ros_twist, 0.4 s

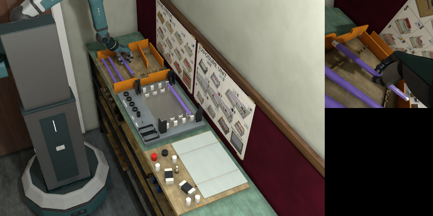R 71 -482 892, 0 0 -100, -1 -100 0, 11, tips 15 34 124, 22 58 126, 4 60 125. Base. Camera -1679 68 2225, 67 -30 -68, -41 -91 0

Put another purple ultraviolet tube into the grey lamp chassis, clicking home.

twist: {linear: {x: 0.011, y: -0.173, z: 0.055}, angular: {x: -0.01, y: 0.00, z: 0.02}}
gripper: {position: 0.000}
thumb: {thumb_x: 0.000, thumb_y: 0.000, thumb_z: 0.000}
index: {index_x: 0.000, index_y: 0.000, index_z: 0.000}
middle: {middle_x: 0.000, middle_y: 0.000, middle_z: 0.000}
cmd_vel: {linear: {x: 0.000, y: 0.000}, angular: {z: 0.000}}
